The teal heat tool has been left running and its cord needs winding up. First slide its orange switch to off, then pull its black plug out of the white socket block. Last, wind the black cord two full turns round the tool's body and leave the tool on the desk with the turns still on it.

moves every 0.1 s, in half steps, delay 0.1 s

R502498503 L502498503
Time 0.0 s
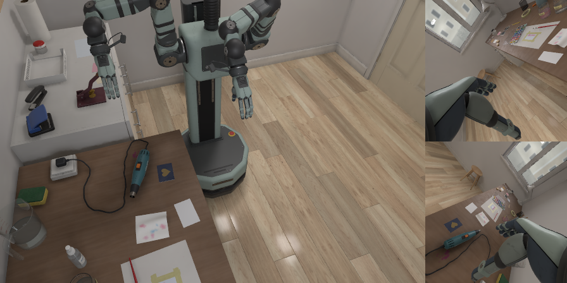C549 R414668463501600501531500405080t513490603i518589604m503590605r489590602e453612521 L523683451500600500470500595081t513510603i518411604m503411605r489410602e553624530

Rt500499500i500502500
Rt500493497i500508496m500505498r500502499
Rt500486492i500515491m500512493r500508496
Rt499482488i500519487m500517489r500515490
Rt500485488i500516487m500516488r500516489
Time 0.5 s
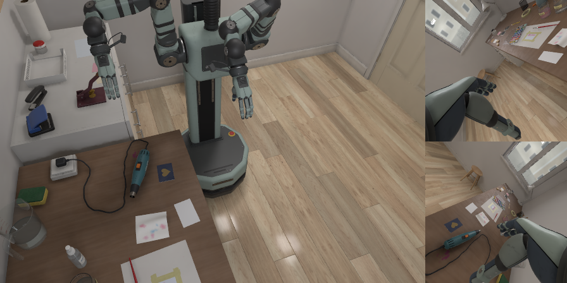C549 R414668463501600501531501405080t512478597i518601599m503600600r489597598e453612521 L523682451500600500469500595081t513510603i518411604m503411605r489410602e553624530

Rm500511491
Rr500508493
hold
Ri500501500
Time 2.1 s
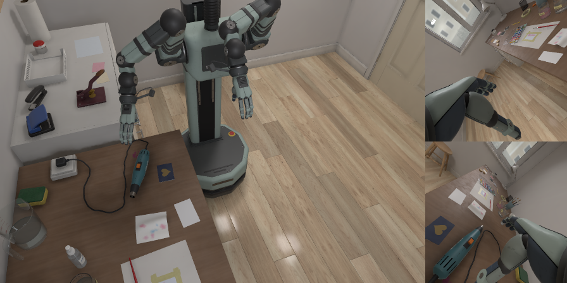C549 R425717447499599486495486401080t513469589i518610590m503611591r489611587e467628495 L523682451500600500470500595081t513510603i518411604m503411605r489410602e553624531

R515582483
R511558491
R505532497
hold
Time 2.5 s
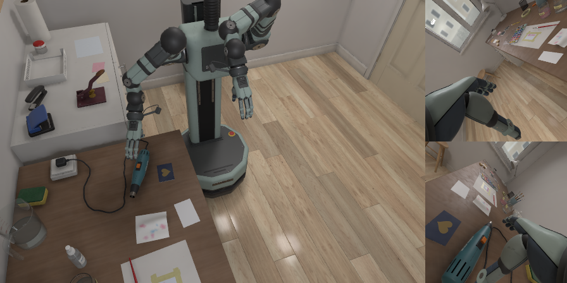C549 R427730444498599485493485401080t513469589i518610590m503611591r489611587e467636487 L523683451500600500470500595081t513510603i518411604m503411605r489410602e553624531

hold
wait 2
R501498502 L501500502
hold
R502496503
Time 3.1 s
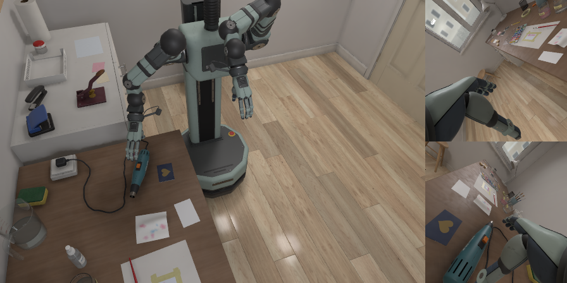C549 R427731444498599485493485401080t513469589i518610590m503611591r489611587e467637486 L523683451500600500470500595081t513510603i518411604m503411605r489410602e553624531

hold
hold
hold
R501512504
R499528506
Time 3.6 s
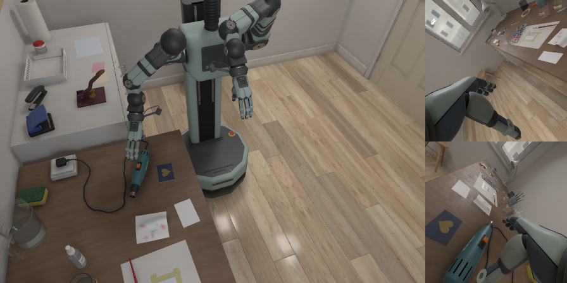C549 R427731444498599485493484401080t513469589i518610590m503611591r489611587e467638486 L523683451500600500470500595081t513510603i518411604m503411605r489410602e553624531

R497544507499502498500
R497550507
R499546506500500500500e493542471
R502534503e501534480
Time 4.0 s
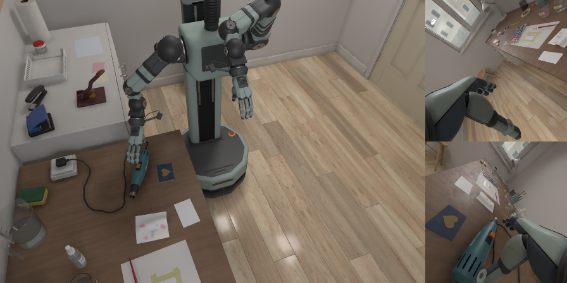C549 R427739445499599484492484402080t513469589i518610590m503611591r489611587e464642482 L523683451500600500470500595081t513510603i518411604m503411605r489410602e553624530

R502516503
hold
R499498503
hold
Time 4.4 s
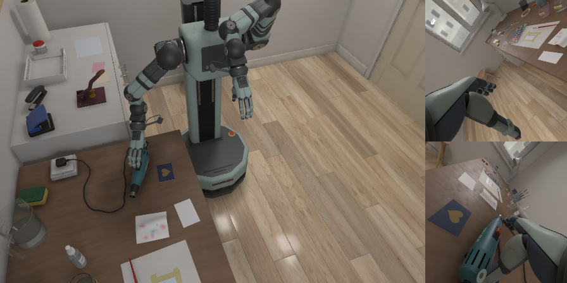C549 R427744445499599484492484402080t513469589i518610590m503611591r489611587e463647479 L523682451500600500470500595081t513510603i518411604m503411605r489410602e553624531

Rt500501502i500497502m500498502r500499502
Rt500505505i500494505m500495505r500495505
Rt500508507i500491507m500491507r500492507
Rt500511508i500489508m500489508r500489508
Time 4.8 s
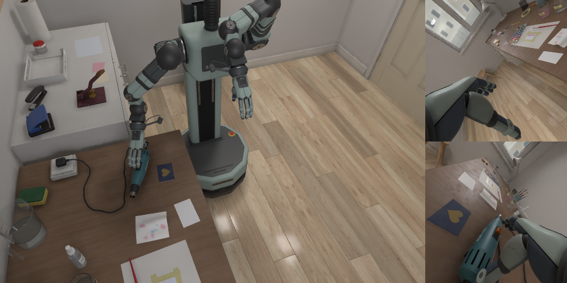C549 R427744445499599485492484402080t513472592i518606593m503608594r489608590e463647479 L523682451500600500470500595081t513510603i518411604m503411605r489410602e553624531

Ri500489508m500489508r500489508
Ri500488507m500489507r500488507
Rt500504502i500488506m500494503r500488506
Rt500500501i500491504m500501498r500489503
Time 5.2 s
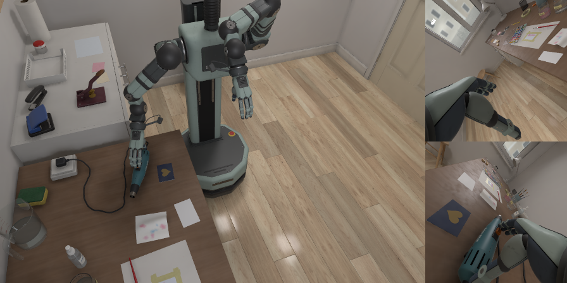C549 R427744445499599484492484402080t513481599i518595601m503598602r489595600e463647479 L523682451500600500470500595081t513510603i518411604m503411605r489410602e553624531

Rt500492494i500493503r500496502
R501502504i499494502r500497500
Rr500498500
Ri499497501
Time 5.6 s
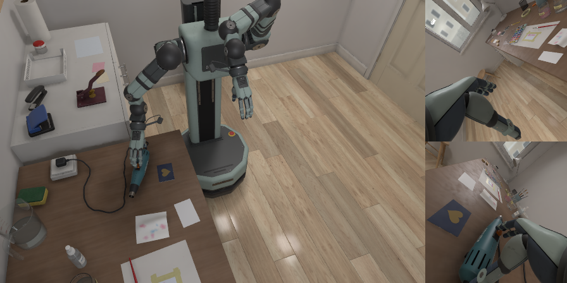C549 R427744445499599484492484402080t513474594i518587605m503599600r489587602e463647479 L523683451500600500470500595081t513510603i518411604m503411605r489410602e553624531

Rt500509505i499492502m500497501r500501500
Rt501531512i499477503m500489502
Rt504554510i499463500m500481503
Rt504550505i499469499
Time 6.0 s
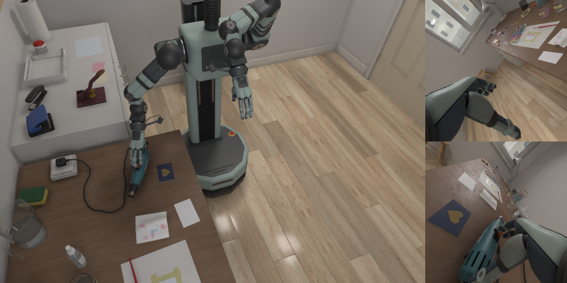C549 R427744445499599484492484402080t513485601i518577607m503595600r489587602e463647479 L523682451500600500470500595081t513510603i518411604m503411605r489410602e553624531

Rt504547498i499475494m501483504r500498500
Rt501550493i499478490m502471503r500495500
Rt500531492i500485491m501474501r500492500
Rt500520488i500486494m500473497r500490500
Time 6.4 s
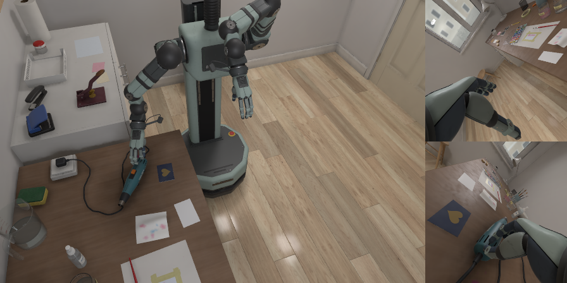C549 R427744445499599484492484402011t516535603i517544601m504573604r490584602e463647479 L523683451500600500470500595081t513510603i518411604m503411605r489410602e553624530

Rt499507494i499486498m500479498r500489500
Rt499503496i498488498m500486499r500490500
Rt499495501i496498501m500499502r500494500
Rt500482504i498517503m500513503r500499500
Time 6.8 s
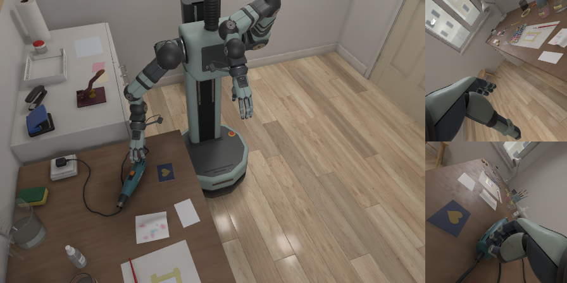C549 R427744445499599484492484402000t512535600i519539603m503551602r490572602e463647479 L523682451500600500470500595081t513510603i518411604m503411605r489410602e553624531

R499502503t501474504i501529503m500520503
Rt501476503i502531502m500520503r500502500
Rt500485501i499521500m500517502
Ri499509499m500513501
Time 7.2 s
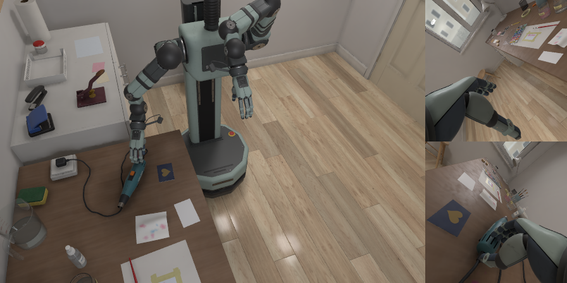C549 R427744445499599484492484402044t513510605i519567606m503568604r490572602e463647479 L523682451500600500470500595081t513510603i518411604m503411605r489410602e553624530

Rm500510501
hold
Rm500502500
Rm500499500
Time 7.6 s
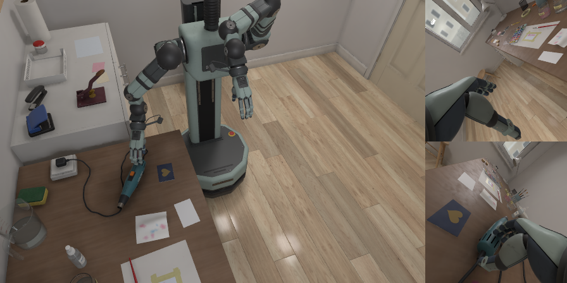C549 R427744445499599484492484402056t513507605i518572605m503579605r490572602e463647479 L523683451500600500470500595081t513510603i518411604m503411605r489410602e553624531

Rm500498501
Rm500496501
Rm500495501
Rm500494500
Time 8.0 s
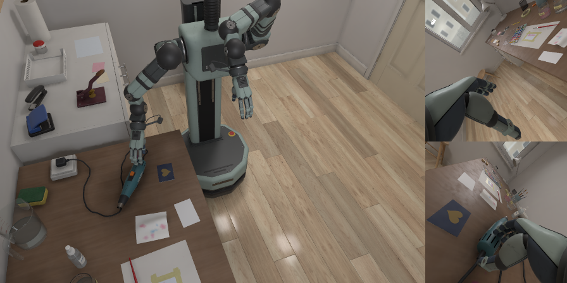C549 R427744445499599484492484402056t513507605i518572605m503578606r490572602e463647479 L523682451500600500470500595081t513510603i518411604m503411605r489410602e553624531

R501498504t500496500i500503501m500497500r500504500
R501486504t500493500i500507501m500501500r500507500
R499472503t500490500i500510500m500507500r500510500
R501464502t500489499i500511499m500511499r500511500
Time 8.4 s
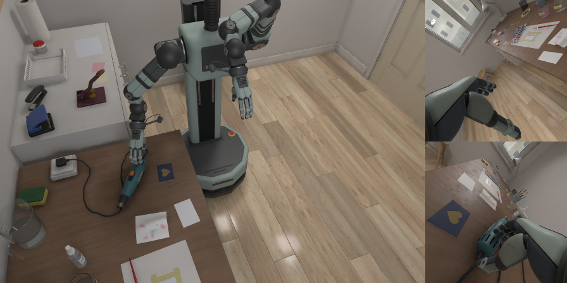C549 R427742445499599485492484402062t512502605i518577606m503577606r489577602e463646480 L523683451500600500470500595081t513510603i518411604m503411605r489410602e553624531

R502466503t500489498i500511498m500512499r500511500
R502478503t500489497i500510497m500511498r500511498
Rt500488495i500510495m500511496r500511496
Rt500488494i500511494m500511494r500512494
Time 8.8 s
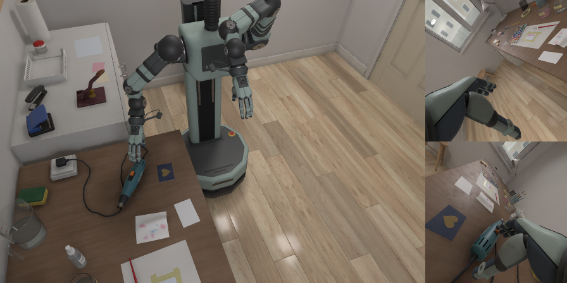C549 R427737445499599485492484402080t512487602i518591603m503592604r489592601e465641483 L523682451500600500470500595081t513510603i518411604m503411605r489410602e553624531

Rt500488493i500512493m500512493r500511493
Rt499488492i500512492m500512492r500510493
Rt500489491i500511491m500511491r500510492
Rr500509493
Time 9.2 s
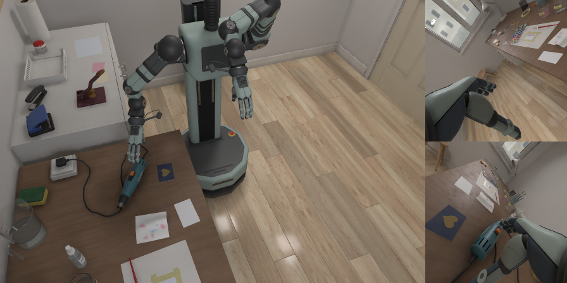C549 R427737445499599485492484402080t512473593i518606594m503606595r489605592e465641483 L523683451500600500470500595081t513510603i518411604m503411605r489410602e553624531

Rm500504496
hold
R494492502t500504504i500496504m500496504r500495504
R484480501t500507506i499492506m500493506r500491507
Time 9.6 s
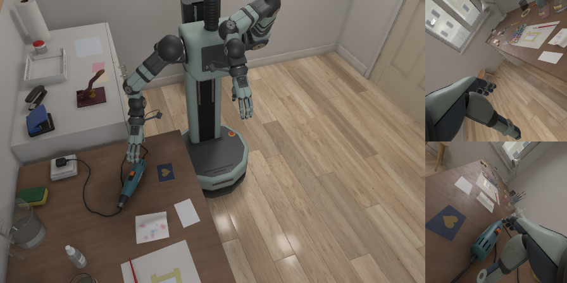C549 R427737445499599485492485402080t512469589i518610590m503610591r489611588e465641483 L523683451500600500470500595081t513510603i518411604m503411605r489410602e553624531

R464464500t500511508i500489508m500490508r500488509
R442448499t500509507i500489508m500489508r500488508
R422446498502496503500i500489507m500488507r500488507
R410454497503490508500t500504502i500489506m500488506r500488506e432486506
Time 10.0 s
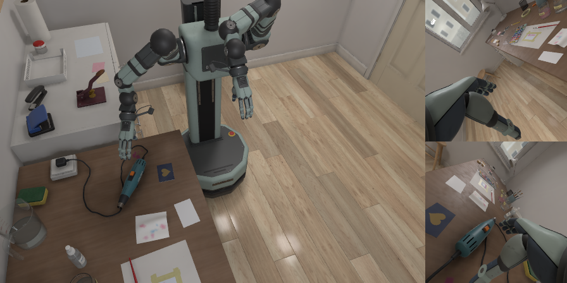C549 R417729444499599485492485401080t512480598i518598599m503599600r489598598e459637485 L523683451500600500470500595081t513510603i518411604m503411605r489410602e553624531

R400470496504484509500t500504502i500489505m500488504r500489503e420502498
R390486496506480513500t500506503i500490504m500489503r500489502
R382494496507478514500t500508504i500491502m500490501r500490500
R384494495507478514500t500507503i500492501m500491500r500490500
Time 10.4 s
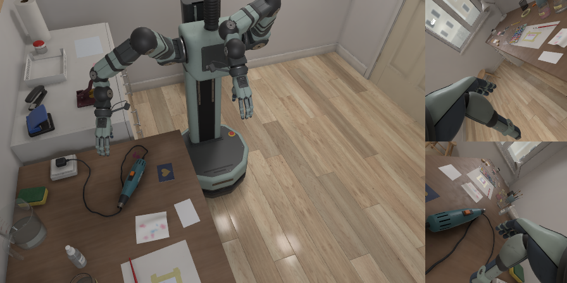C549 R395724443493599488506489401080t512485601i518585605m503585605r489584602e442636486 L523683451500600500470500595081t513510603i518411604m503411605r489410602e553624530

R384494495507478514500t500508503i500491500r500495500
R382494496507478514500t500509502i500496500m500495500r500495500
R387498495506478513500t500510501i500496500m500495500
R391506495505482511500t500510500i500497500
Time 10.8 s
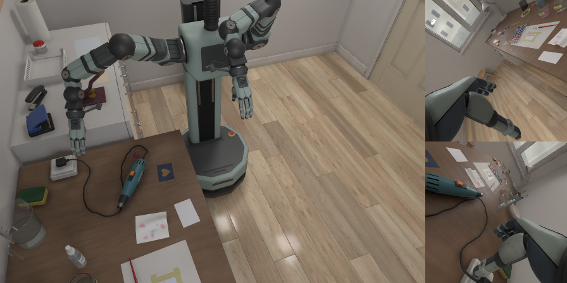C549 R367724442484598493525497403066t512497605i518576606m503576605r490575602e416645490 L523682451500600500470500595081t513510603i518411604m503411605r489410602e554624530

R401520495504488509500t500505501m500498500
R416534495502492506500t501525499i500484499m500491499
R433536496t500500499i500499500m500499500
R451528498t500497499m500501501
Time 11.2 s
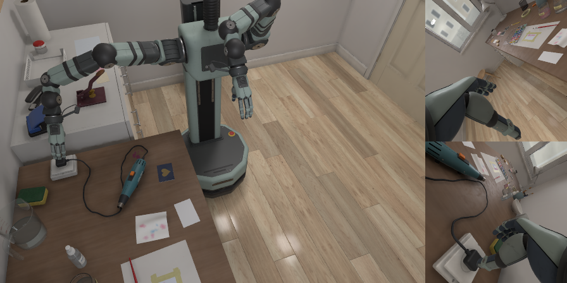C549 R350730441481598494531500405045t513511606i518567605m503570605r490574602e402655495 L523682451500600500470500595081t513510603i518411604m503411605r489410602e554624531

R473516499t500497499i500505500m500503500
R491506501t500498500i500502500m500501500r500498500
Rt500499500i500502500m500501500r500499500
hold
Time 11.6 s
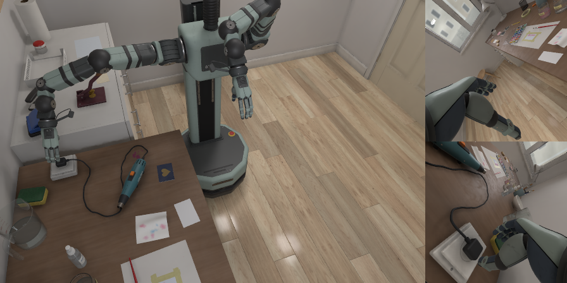C549 R345733440481598494531500405053t513507605i518572606m503572605r490573602e394664500 L523682451500600500470500595081t513510603i518411604m503411605r489410602e554624530

Rr500501500
hold
R502500503
R503510505
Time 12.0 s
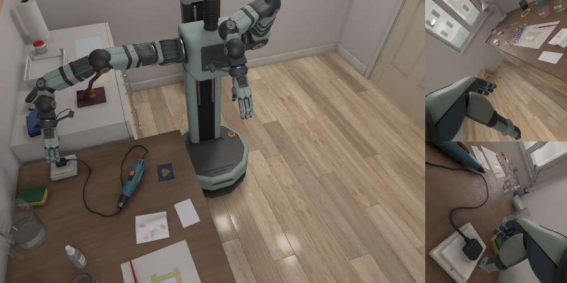C549 R345733440481598494531500405056t512505605i518573606m503573605r490574602e394664500 L523683451500600500470500595081t513510603i518411604m503411605r489410602e554624530

R503524508
R502538511
R503546512
R505544508
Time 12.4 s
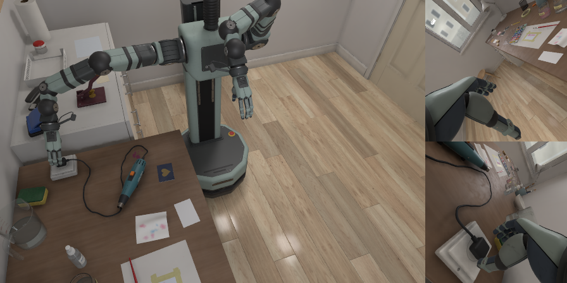C549 R345739441481598494531500405056t512505605i518574606m503573605r490574602e394666499 L523682451500600500470500595081t513510603i518411604m503411605r489410602e554624530

R503532505
R502514503
R502502503
hold
